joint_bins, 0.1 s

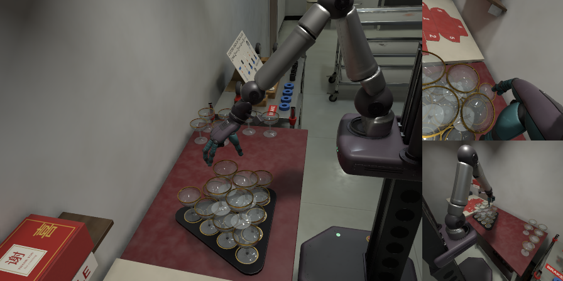R joints -3 25 20 110 7 10 -23, 520 211 256, 1 0 -100, 82 57 1, 96, tips 15 -11 124, 24 104 125, 6 105 125, -10 41 66, -22 40 58. Torso joints 710. Base. Camera 242 1113 960, 28 -78 -56, -96 -27 -9

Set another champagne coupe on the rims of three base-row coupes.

150 133 140 127 129 130 114 255 128 128 128 128 128 128 128 128 128 128 128 128 128 128 128 128 128 128 128
